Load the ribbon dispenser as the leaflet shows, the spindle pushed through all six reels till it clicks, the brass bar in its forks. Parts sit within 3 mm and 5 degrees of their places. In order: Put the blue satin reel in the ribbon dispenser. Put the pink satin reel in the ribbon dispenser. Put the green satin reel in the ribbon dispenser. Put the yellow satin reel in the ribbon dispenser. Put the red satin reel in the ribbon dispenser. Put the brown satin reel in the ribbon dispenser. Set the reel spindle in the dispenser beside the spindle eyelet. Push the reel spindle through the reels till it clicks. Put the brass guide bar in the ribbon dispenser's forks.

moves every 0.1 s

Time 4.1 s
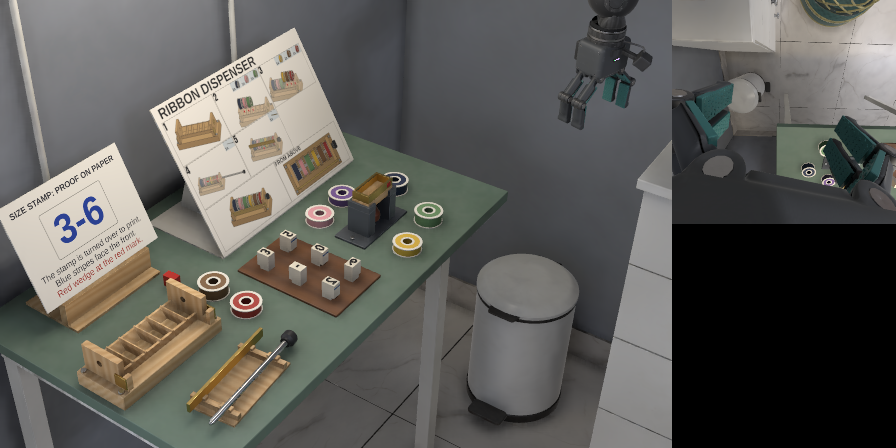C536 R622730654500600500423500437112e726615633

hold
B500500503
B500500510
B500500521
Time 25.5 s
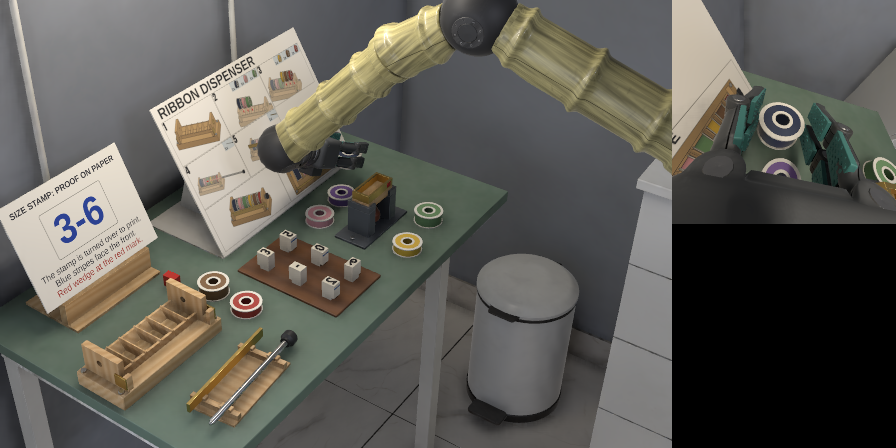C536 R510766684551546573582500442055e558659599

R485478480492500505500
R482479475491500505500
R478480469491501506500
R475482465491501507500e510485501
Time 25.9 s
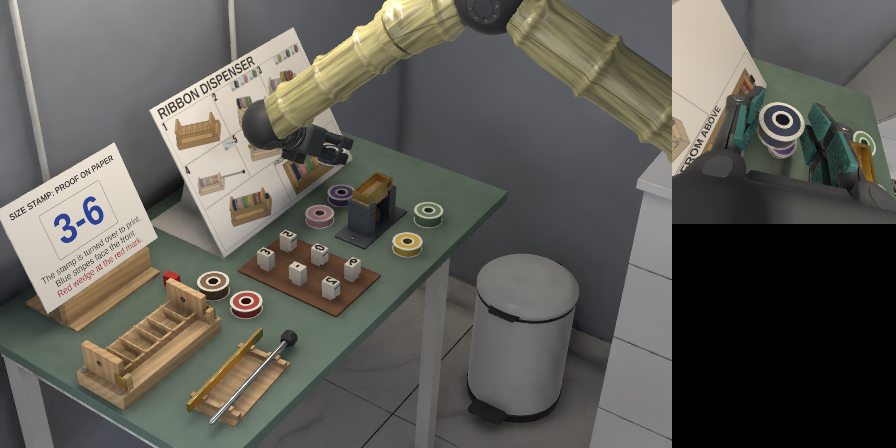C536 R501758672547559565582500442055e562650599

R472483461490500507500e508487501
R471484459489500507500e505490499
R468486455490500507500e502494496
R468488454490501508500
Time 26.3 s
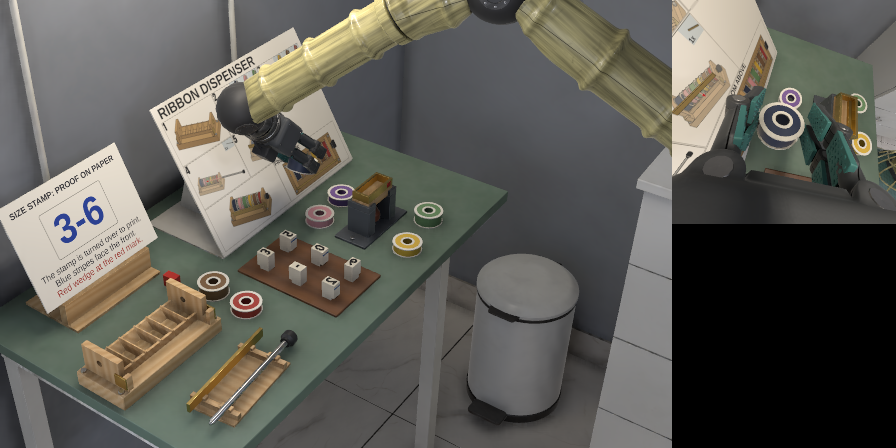C536 R488751653539573556582500442055e565646598

R468489454490501507500
R468490454489500507500
R469493454489500507500
R469494454490500508500
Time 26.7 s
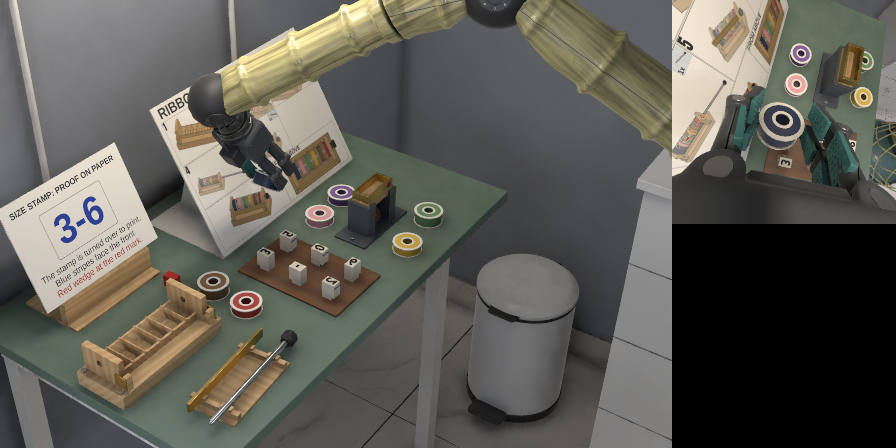C536 R474748634531585543581500442055e563646595

R468494453490500508500
R469495452490500507500e494507495
R470496453489500507500
R469498454489500508500
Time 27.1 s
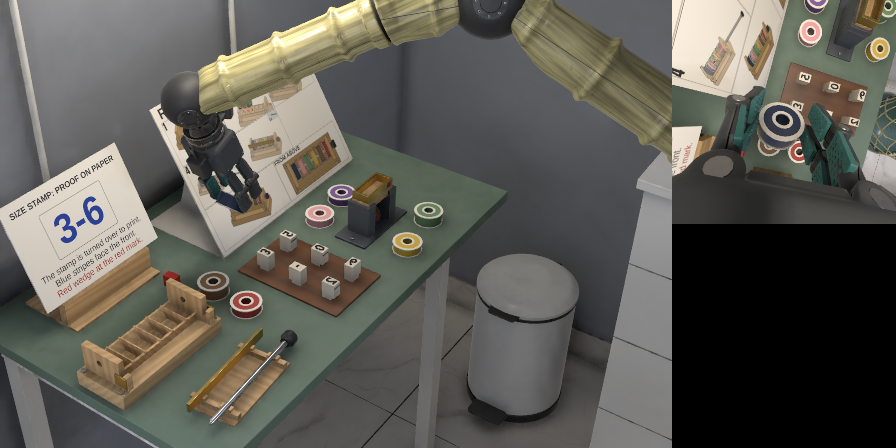C536 R460746614522593530581500442055e560649592

R469498453489501508500
R469499451489501508500
R469500452489500508500
R470502453489500508500
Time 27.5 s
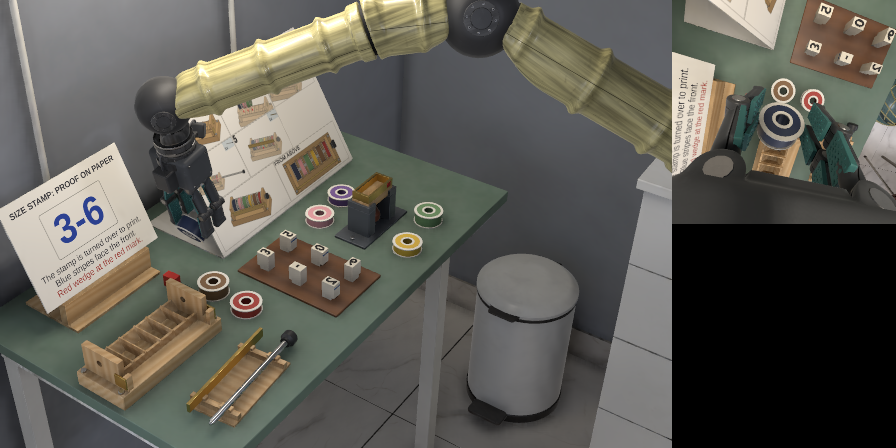C536 R446745593511598515581500441055e556653587

R470503452489500508500
R470504452489500509500
R471506452488500509500
R471508452487500509500
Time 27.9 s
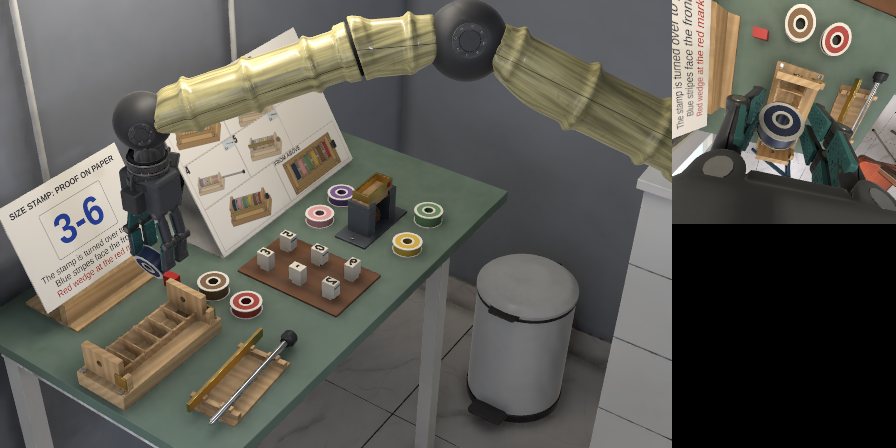C536 R433747572499600498581500442055e551660582

R470511452487501510500e490522497
R471514454486501511500e491522500
R475518459485500511500
R480521467486500510500
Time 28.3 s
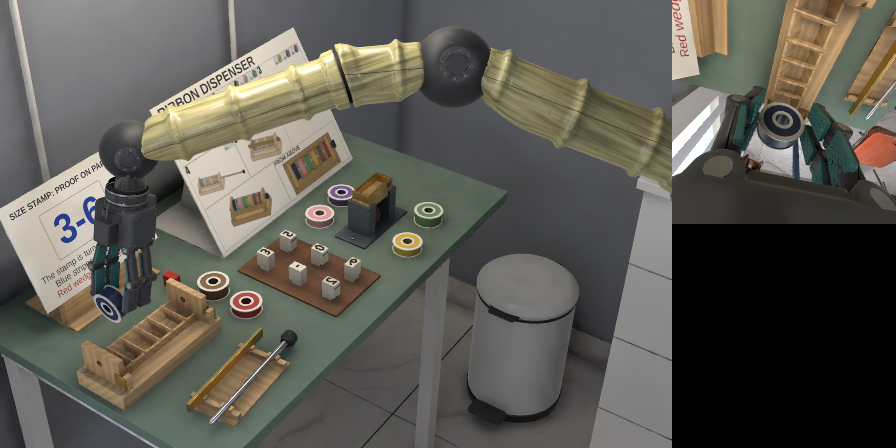C536 R422753553485596479581500441055e547670580

R488521479489501509500
R494517490492501506500
R499509497495500503500
R501504499498500501500
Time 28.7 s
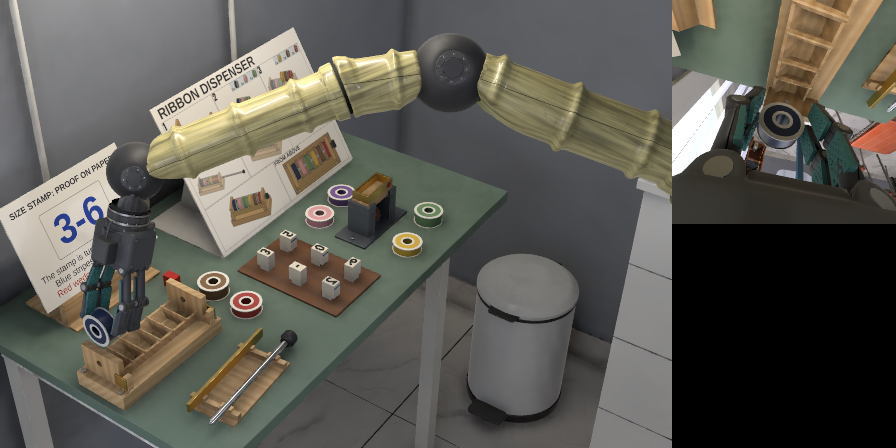C536 R419759549478592469581500441055e547674584

hold
hold
hold
R500500501
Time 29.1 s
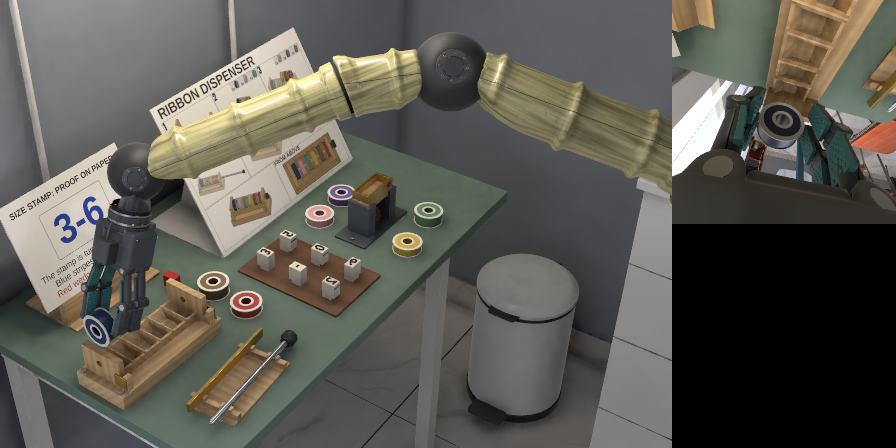C536 R419759549478592469581500441055e547674584

R500500502
R501501502
hold
R500500499
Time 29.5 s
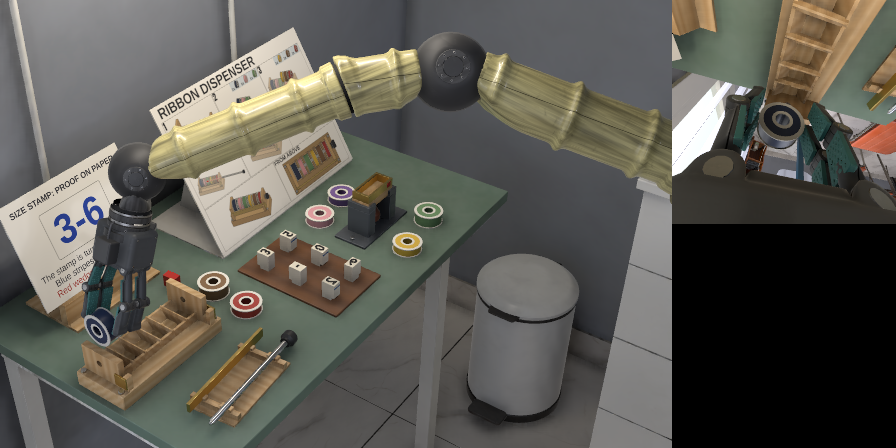C536 R419760550478592469581500441055e547674585

hold
hold
R504506498500499501500
R507514498499498502500
